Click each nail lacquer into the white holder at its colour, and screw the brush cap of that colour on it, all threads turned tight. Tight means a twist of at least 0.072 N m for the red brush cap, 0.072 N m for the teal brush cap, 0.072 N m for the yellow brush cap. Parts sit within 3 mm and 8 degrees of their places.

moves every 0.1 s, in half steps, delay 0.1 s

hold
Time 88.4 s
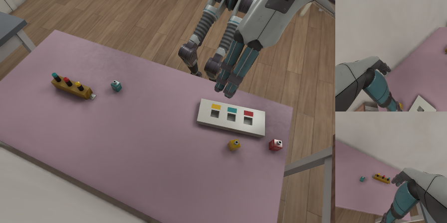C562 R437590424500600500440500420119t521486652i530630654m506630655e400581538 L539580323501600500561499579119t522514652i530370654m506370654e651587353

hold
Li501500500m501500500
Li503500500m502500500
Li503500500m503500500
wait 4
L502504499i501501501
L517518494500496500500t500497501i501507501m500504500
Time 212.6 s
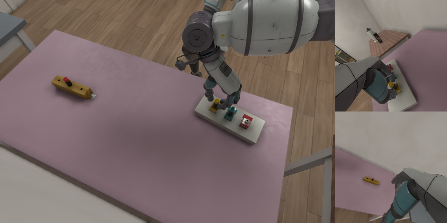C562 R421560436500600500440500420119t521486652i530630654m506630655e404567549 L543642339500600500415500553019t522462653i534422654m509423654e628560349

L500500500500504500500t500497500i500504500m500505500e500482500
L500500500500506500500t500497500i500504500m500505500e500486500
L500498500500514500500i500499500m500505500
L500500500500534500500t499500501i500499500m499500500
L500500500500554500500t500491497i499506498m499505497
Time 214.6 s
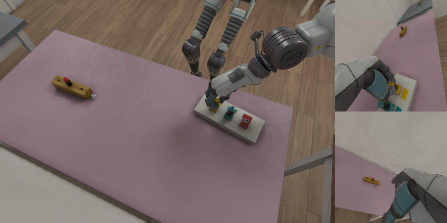C562 R421560437500600500440500420119t521486652i530630654m506630655e404568549 L544643339500600499596500528006t523455652i534427654m509431654e676555369

L501508497502546499500
L502510499502542499500t500471488m498513494
L502510499501538497500
L502510499501534497500
L499508498504532499500
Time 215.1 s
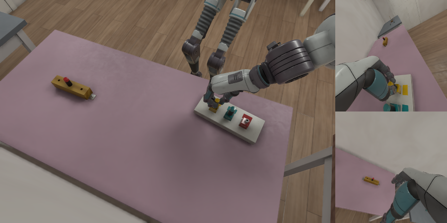C562 R421560437500600500440500420119t521486652i530630654m506630655e404568549 L544643339499600499599500489004t525454652i533426655m508433653e672555367

L499508498504534499500t498472488i497518493e475498484
L499508498501534497500
L500508500501534497500t495473488m500509495
L502508499502534499500
L500508500502530499500
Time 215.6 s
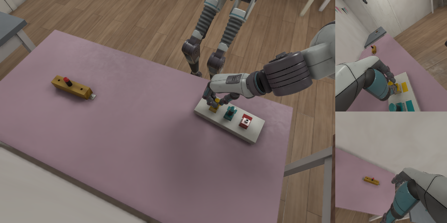C562 R421560437500600500440500420119t521486652i530630654m506630655e404568548 L544643338499600500591500459002t527453652i533426655m507435652e667555363

L500508500501520497500
L500508500501514497500t492474489i497520492m501507497
L500508500502512499500
L500500500500498500500t490475489m500506497
hold
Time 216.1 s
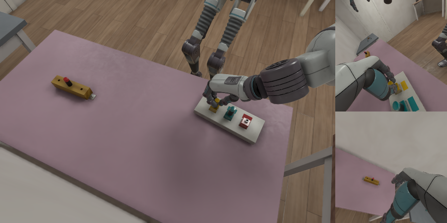C562 R421560437500600500440500420119t521486652i530630654m506630655e404568549 L544643338499600500584501446001t529453652i534426655m508436652e663556361

hold
Lt488475488m500505497
hold
Lt495483493i498514495m500504498
L500500500500502500500t497495499i499504499m500501500
L500498500500504500500t500501500i500499500m500499500
L500496500
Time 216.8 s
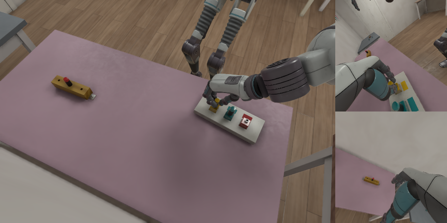C562 R421560436500600500440500420119t521486652i530630654m506630655e404568549 L544643338499600500586501448003t529453652i534424655m508435653e664556361

L501492502t499501500m500499500
L501478502499498498500i500500499m500499500
L494462502499496498500t499503500i499498500m500496500
L474448505500490500500t497509500i499494499m500488500
L446450511500484500500t495513501i500491500m501483501e477474489
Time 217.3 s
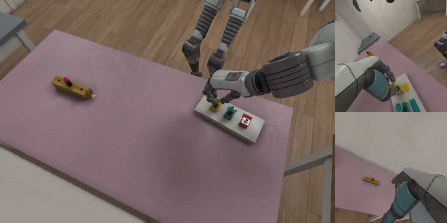C562 R421559436500600500440500420119t521486652i530630654m506630655e404568549 L543637338500600500586500449010t528457652i534422655m508432653e664555362

L411466517500476500500t495509501i500494500e451468475
L382484521500472500500t496505501i500499500e425468468
L372500523500470500500m501498501e406472464
L368500524500470500500e399468466
L371504525501470502500t499500500e392464471
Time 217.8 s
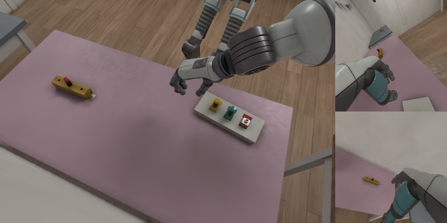C562 R421560436500600500440500420119t521486652i530630654m506630655e404568548 L516631343501600500596499471032t522468653i533416655m509416654e649548355

L371504525499470503500e387460477
L371502525499470503500e379452484
L372506527499470503500e368446492
L371506525499470503500e372462497
L371506525498470501500e377490500
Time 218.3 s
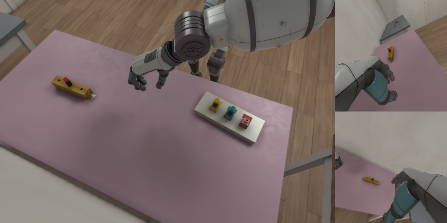C562 R421560436500600500440500420119t521486652i530630654m506630655e404568548 L483632349501600501600499498032t521468653i533416655m509416655e617536350

L370504523499470503500e370496506
L371506525499470503500e369490515
L370502523497468503500e364492524
L371506525498468501500e364502530
L370506523498470501500e371508536
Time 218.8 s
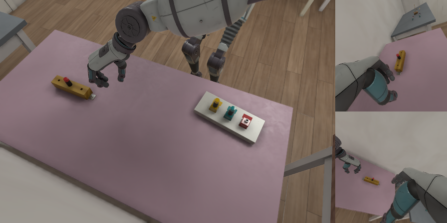C562 R421560436500600500440500420119t521486652i530630654m506630655e404568548 L449633356501600501596499527032t521468653i533416655m509416655e582533352

L370504523498470501500e371516542
L370508523498470501500e372522551
Re501496502 L374506522496470501500e383548548
L390510520496474501500
L414514516498478501500
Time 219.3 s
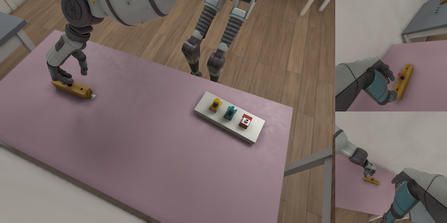C562 R421560437500600500440500420119t521486652i530630654m506630655e404568549 L415635362501600501586498551032t521468653i533416655m509416655e549539364

L439508509499484503500
L464510507499490503500
L484508502
L496506499498498501500
hold
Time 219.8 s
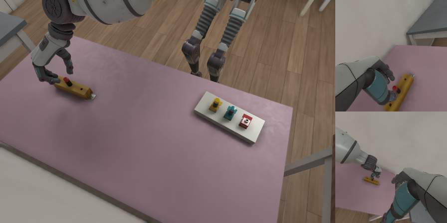C562 R421560437500600500440500420119t521486652i530630654m506630655e404568549 L403637364500600501580499560032t521468653i533416655m509416655e535547372

hold
hold
L502516499498500501500t500498500i500502500m500502500
L503530501t500495500i500505500m500505500e498512501
L503536501t500495500m500505500e492514503
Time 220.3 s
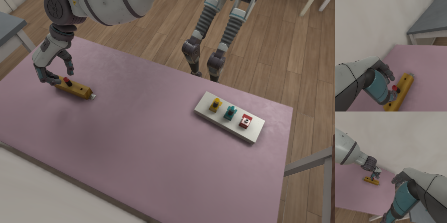C562 R421560437500600500440500420119t521486652i530630654m506630655e404568549 L404639364500600500580500560030t521467653i533417655m509417655e535547372

L498526501t500495500i500505500m500505500e495508504
L500518500t500496500i500505500m500505500e498510501
L500508500t500496500i500505500m500505500
Lt500496500i500505500m500506500
Lt500496500i500505500m500506500
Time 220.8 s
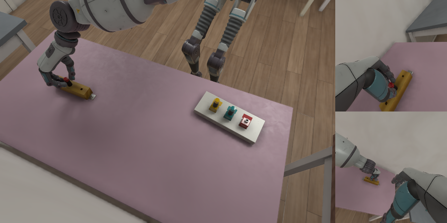C562 R421560436500600500440500420119t521486652i530630654m506630655e404568549 L404644364500600500580500560014t522460653i533425655m509426655e534550372

Lt500495500i500505500m500506500
Lt500498499i500501499m500501499
Lt500491497i499503498m499503497
Lt501484494i499506497m499506496
Lt502481494i498509497m499508496
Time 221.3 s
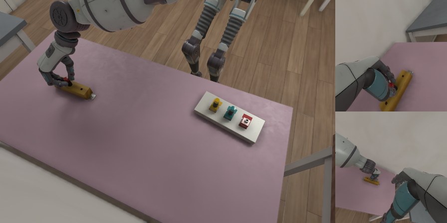C562 R421560436500600500440500420119t521486652i530630654m506630655e404568549 L404644364500600500580500560008t521457653i534428654m509429654e534550372

hold
L500498500t502484495i498510497
L500484500m500508497
L502466499
L514448497500494500500e517460494
